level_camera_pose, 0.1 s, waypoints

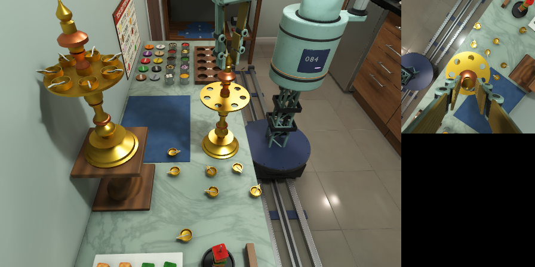R 83 349 671, 0 100 0, -86 0 -50, 35. Camera 726, 1 70 71, 100 -1 0
R521587418500600500414500450035

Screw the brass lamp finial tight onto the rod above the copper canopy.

R521587418500600500477500403035
